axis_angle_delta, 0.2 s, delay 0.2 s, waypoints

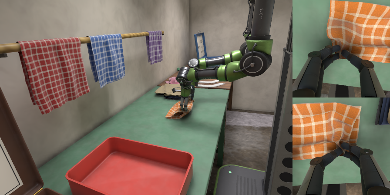R 436 -91 62, 8 -2 -100, 5 -100 3, 0, tips 0 -4 142, 12 8 145, -12 9 143. L 425 79 61, 7 4 -100, 6 -100 -3, 1, tips 0 9 144, 12 -10 145, -12 -8 146. Base. Camera 127 1087 521, 46 -82 -33, -89 -46 -10

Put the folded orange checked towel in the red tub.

right position: 1.9 -0.1 3.0; rotation: 0.17 -0.99 0.00 2.9; gripper: 0.0; thumb: 0.0 2.2 -1.4; index: 0.0 -2.1 -1.1; middle: 0.0 -1.4 -0.7
left position: 1.8 -0.1 3.1; rotation: 0.10 -0.98 0.17 3.2; gripper: 0.0; thumb: 0.0 -2.6 -1.6; index: 0.0 2.0 -1.0; middle: 0.0 2.4 -1.3
base: 0.0 0.0 0.0
